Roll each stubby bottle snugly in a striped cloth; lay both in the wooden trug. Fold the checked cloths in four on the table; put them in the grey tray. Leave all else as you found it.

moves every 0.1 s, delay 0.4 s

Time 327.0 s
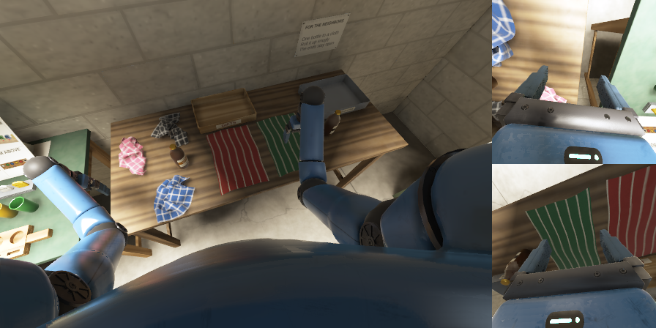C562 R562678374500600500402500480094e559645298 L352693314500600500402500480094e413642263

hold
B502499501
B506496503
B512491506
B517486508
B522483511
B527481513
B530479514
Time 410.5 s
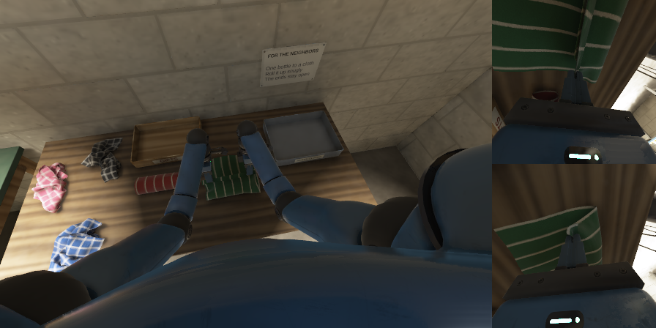C562 R510703344505596471519471406006e541648288 L465703335506596472518471406008e455648272

R498496507 L498496507
R498494507501500500512 L496494507501500501512
R497493504503500501500 L492493505503500501500
R495493500505500501511 L487492501505500501511
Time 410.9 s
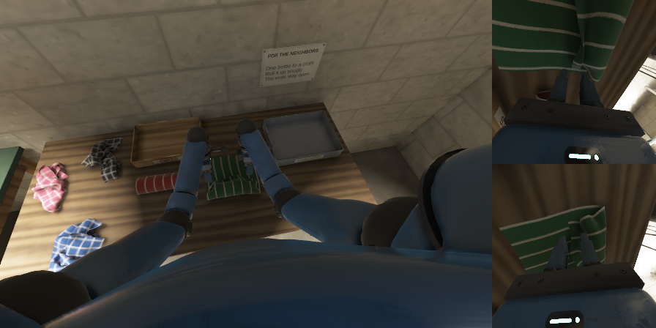C562 R509704347505596472519472406034e540647290 L465703337506596473518472406033e455647273

R493492496508500501500 L481490497508500501500
R491491493510500502511 L476489494510500502511
R491491491511500502500 L473489492511500503500
R491491491510500502508 L472489492511500502508
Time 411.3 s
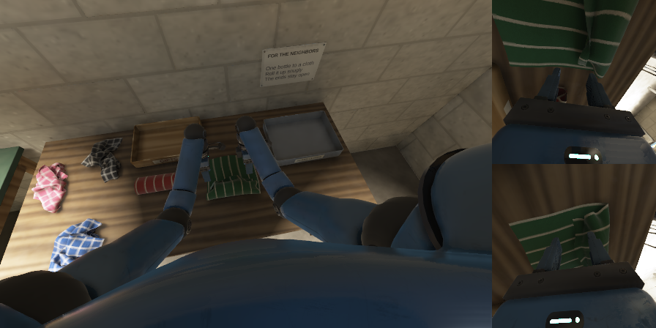C562 R508701349504597476519476405058e539646291 L462701340505597476519476405057e454646274

R489493490508500502500 L472491493511500502500
R487496489507500502505 L470494493511500503505
R485500486504500501500 L468496491511500503500
R483502483502500500504 L467497490512500502504
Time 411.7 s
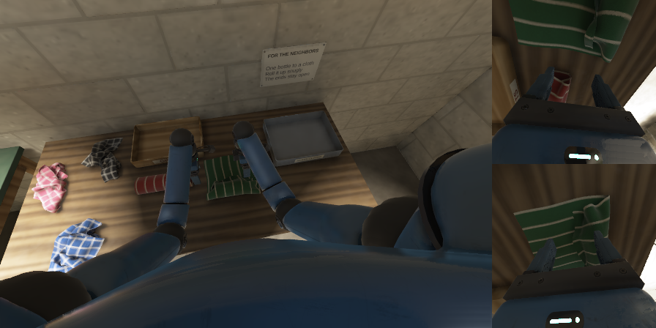C562 R504697346502600491519491402079e541650284 L451696338502600491519491402079e451650265

R482502482 L466498490512500502500
R482503481500500500503 L466498490511500503503
R484503483 L469498491510500503500
R487503487 L474499492509500502500
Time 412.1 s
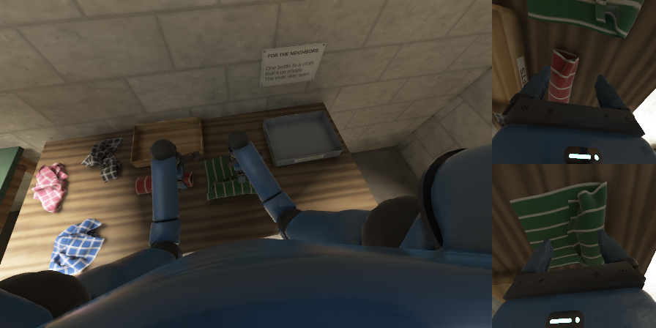C562 R498696341500600500519500402090e542652276 L437693334498600509519509402090e449654253

R491502491 L482499494506500501500
R494501494 L490499497503500501500
L495500499
hold
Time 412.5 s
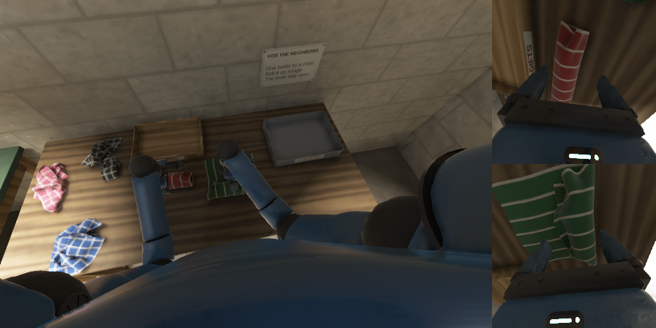C562 R491697333500600500519500402093e541653273 L423692330495597526518526405093e449656242

R500500500 L500500500501499500500
hold
L500500500500500500500
L500499500
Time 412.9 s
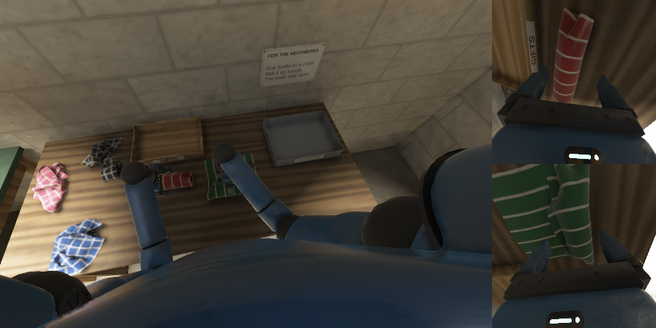C562 R489698331500600500519500402093e541653272 L419692328494595530518530406093e449656238

R500503500
R500507500
R500513500
R500519500
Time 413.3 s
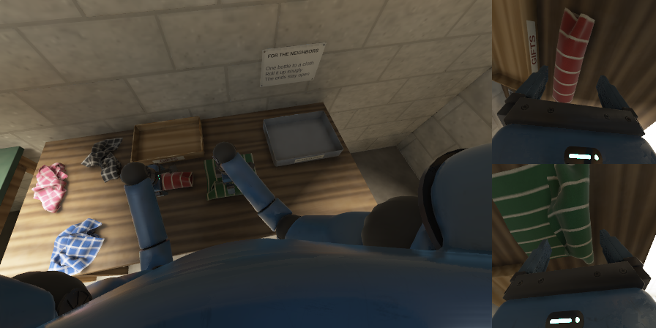C562 R489698331500600500519500402093e541653272 L419692328494595530519531407093e449656238

R500523500
R500526500
R500526500
R500523501
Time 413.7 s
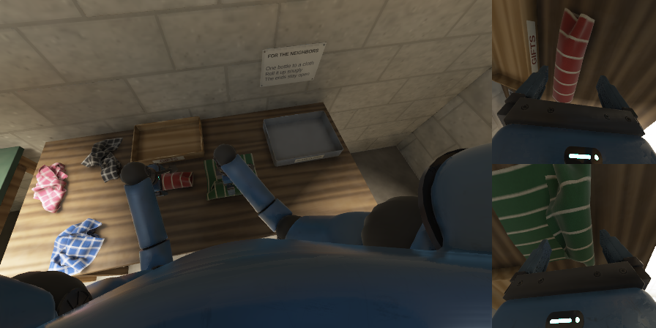C562 R489702331500600500519500402093e541653272 L419692328494595530519531407093e449656238

R500516503
R499509505
R498502507
R498497508
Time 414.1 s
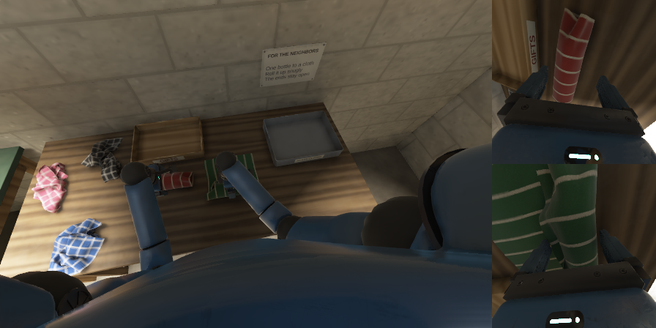C562 R489714331500600500519500402093e541654271 L419692328494595530519531407093e449656238

R499494508
R499493508
R499492508
R499492508
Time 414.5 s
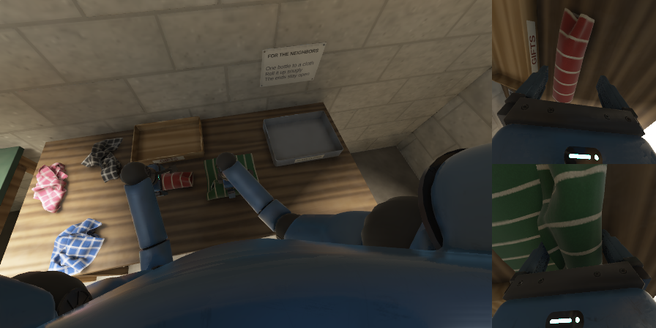C562 R488717334500600500519500402093e540653273 L419692328494595530519531407093e449656238

R498492508
R498492508
R498492509
R498492510
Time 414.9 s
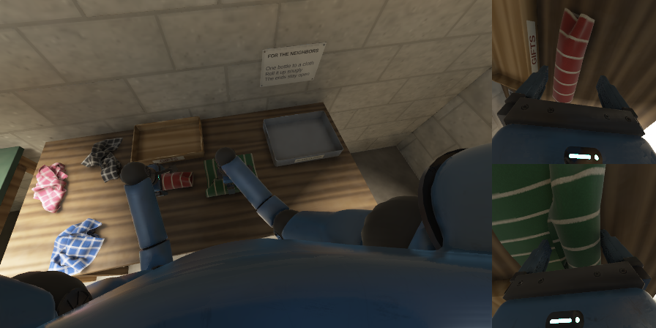C562 R487714337500600500519500402093e539652275 L419692328494595530519531407093e449656238

R498492510
R498492511
R498494512
R498495512
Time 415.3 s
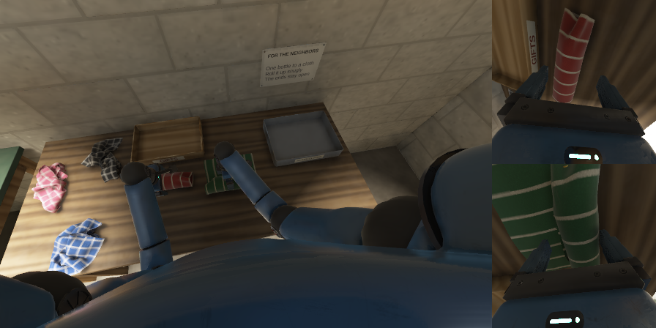C562 R487711341500600500519500402093e537651278 L419692328494595530519531407093e449656238

R497494513
R498495513
R498495515
R497496515
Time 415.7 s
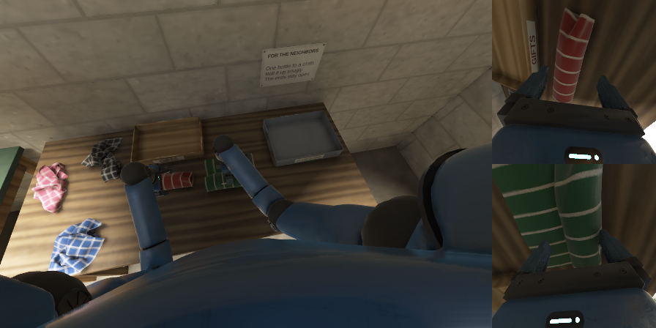C562 R486708346500600500519500402093e535649282 L419692328494595530519531407093e449656238

R497497516
R497498516
R497500515
R497501515
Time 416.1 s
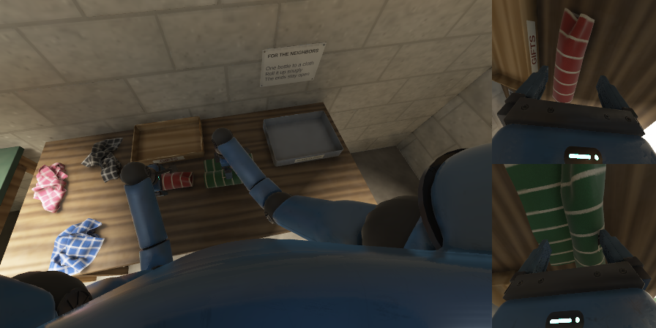C562 R484705353500600500519500402093e532646287 L419692328494595530519531407093e449656238

R498501514
R498502513
R498502512
R498502510
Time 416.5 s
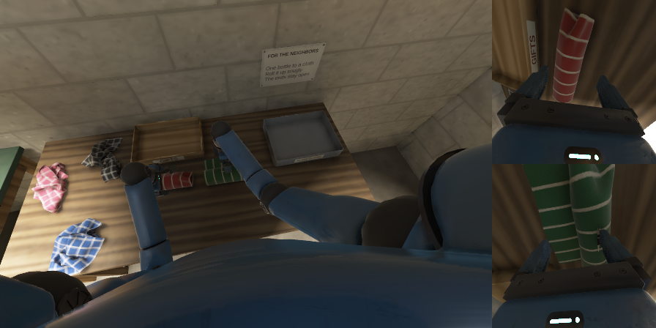C562 R483704359500600500519499402093e529643294 L419692328494595530519531407093e449656238

R498502509
R499502507
R500503505
R500503503
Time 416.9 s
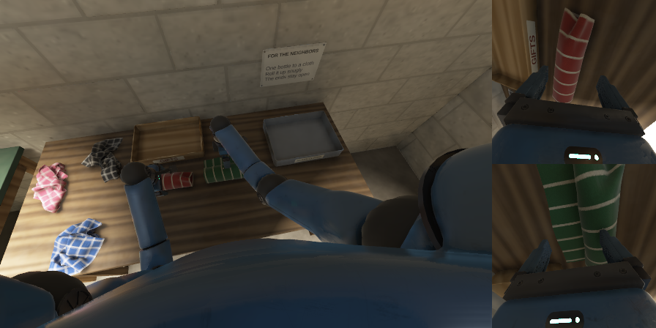C562 R482704365500600499519499402093e527639299 L419692328494595530519531407093e449656238

R500502501
hold
R500502500
hold
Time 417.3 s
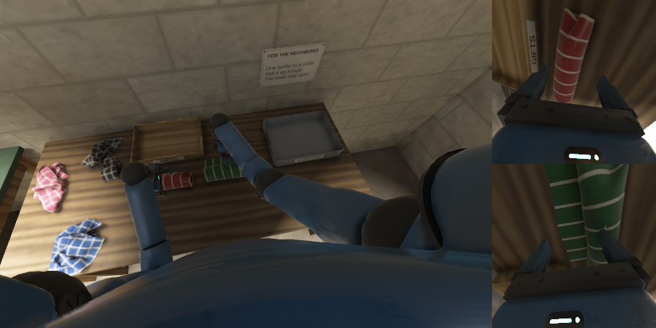C562 R481704368500600499519499402093e525636302 L419692328494595530519531407093e449656238

hold
R501501499
R501498498
R501494496
R501491493
R502492488
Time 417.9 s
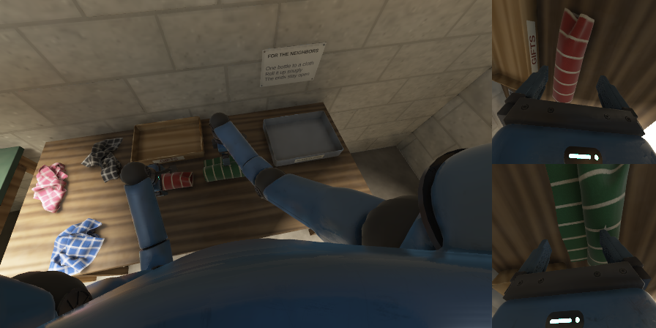C562 R481704368500600500519499402093e525636302 L419692328494595530519531407093e449656238

R503496483
R504501480
R504506478
R503511481
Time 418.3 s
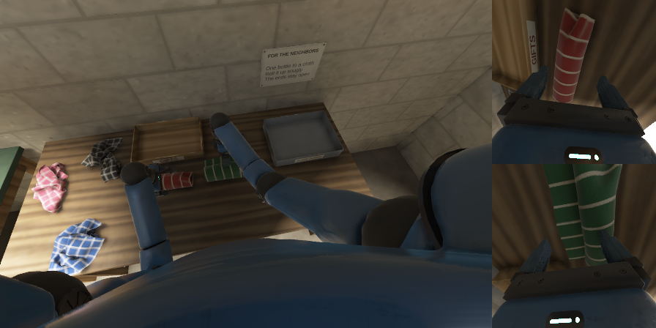C562 R482701366500600500519500402093e526638300 L419692328494595530519531407093e449656238

R503516486
R502521491
R501524495
R500524499
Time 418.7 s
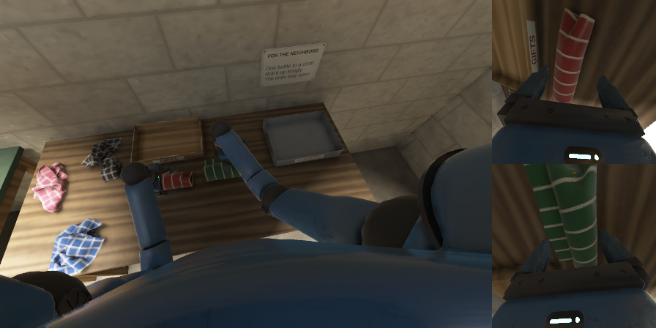C562 R483703357500600500519500402093e530643293 L419692328494595530519531407093e449656238

R499521501
R499515504
R499508506
R499502508
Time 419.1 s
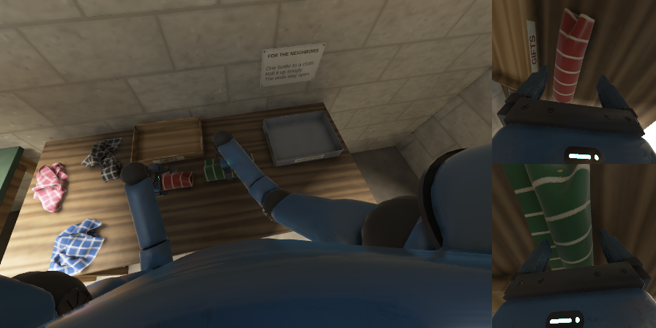C562 R484712353500600500519500402093e531645289 L419692328494595530519531407093e449656238

R499498509
R498495509
R498493508
R499492507
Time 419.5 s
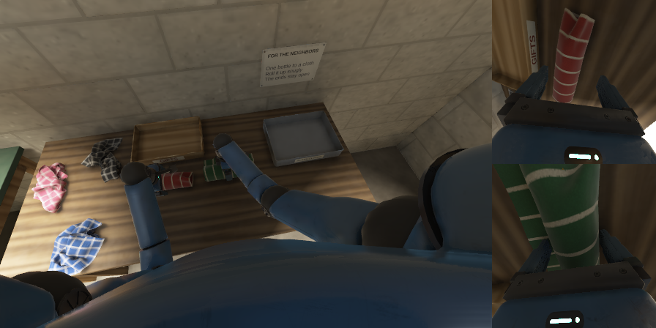C562 R484718355500600500519500402093e530644291 L419692328494595530519531407093e449656238

R499492508
R499491508501500500500
R499491507502500501500
R498491507504500501500
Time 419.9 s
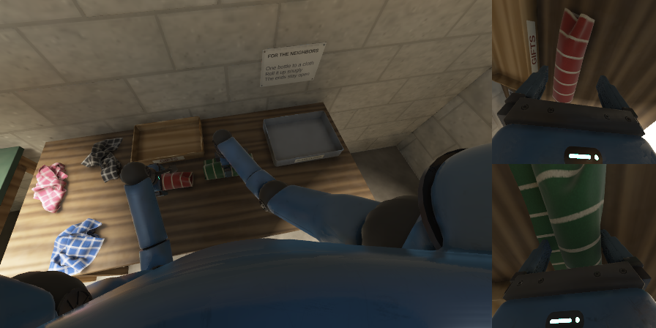C562 R483716359500600500519500402093e528642295 L419692328494595530519531407093e449656238

R498491508506500501500
R498490508507500501500
R498489509508500501500
R498490510508500502500
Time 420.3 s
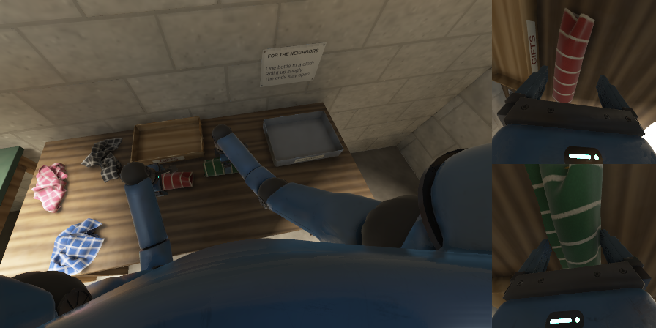C562 R482712363499600502519503402093e528640296 L419692328494595530519531407093e449656238

R499490511508500502500
R498490512507500501500
R497491513507500501500
R497492514506500501500
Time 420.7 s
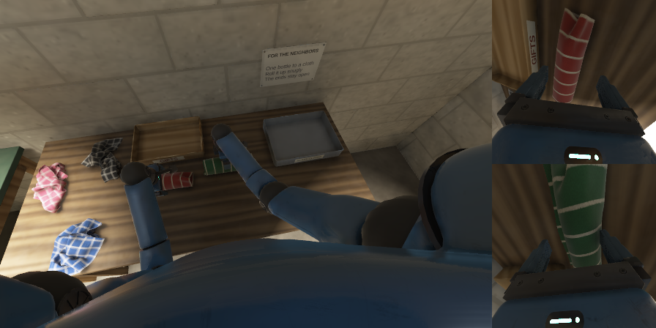C562 R481708367497599514519514403093e529642294 L419692328494595530519531407093e449656238

R498494514504500501500
R498494514
R498496514
R497497514
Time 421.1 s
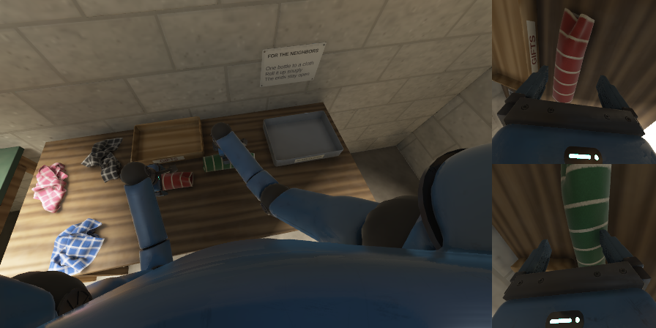C562 R480704372495597524519525405093e529643293 L419692328494595530519531407093e449656238

R497497514
R497497513
R498498512
R498499512
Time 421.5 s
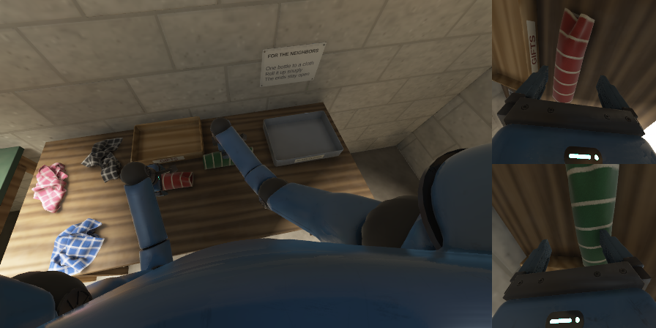C562 R479701379495596526519527406093e528641296 L419692328494595530519531407093e449656238

R498499511
R498500510
R498500510501500500500
R499501508
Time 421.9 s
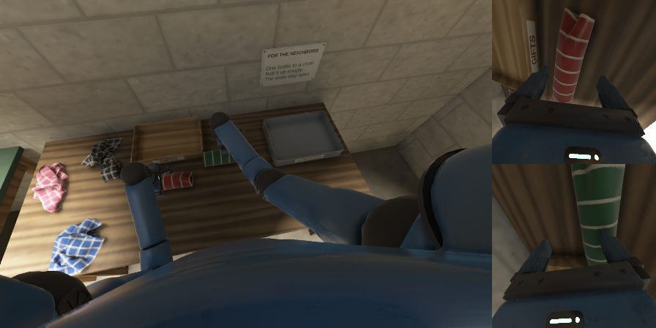C562 R478701384495596526519527405093e525636302 L419692328494595530519531407093e449656238

R499502507
R499502504
R500502503
hold
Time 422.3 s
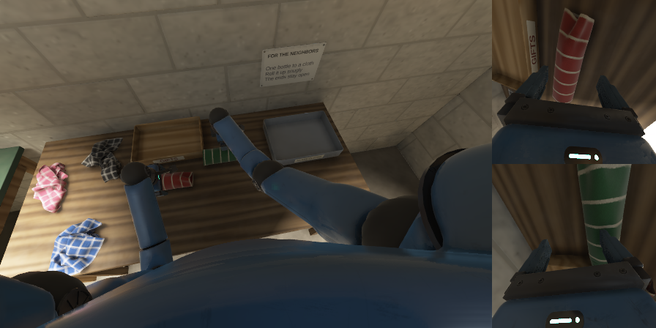C562 R477700389495596527519527406093e523632307 L419692328494595530519531407093e449656238

hold
hold
R500500499
R501497498
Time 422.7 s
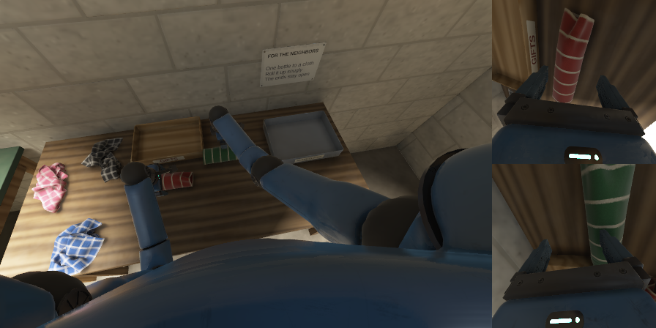C562 R477700391495596527519527406093e522629309 L419692328494595530519531407093e449656238

R501492497 L500500500
R503487496
R509486493 L499501500
R516488490 L498502500501500500500
R525491487501500500500 L497502501
R532495485 L496503502501500501500
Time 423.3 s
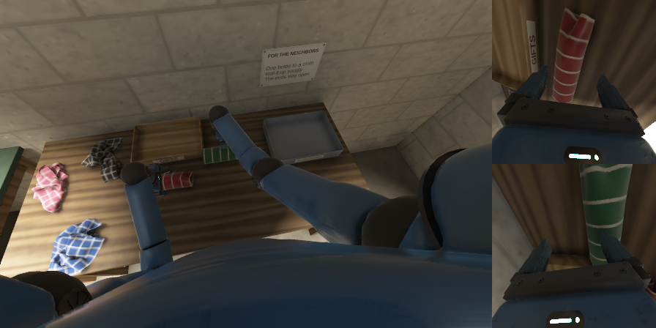C562 R477698390495596527519527406093e523631307 L419692328494595530519531407093e449656238

R536498483501500500500 L495504502502500501500
R538499482 L495504501502500500500
R538500482501500500500 L495504502502500500500
R538499482 L495504502502500501500
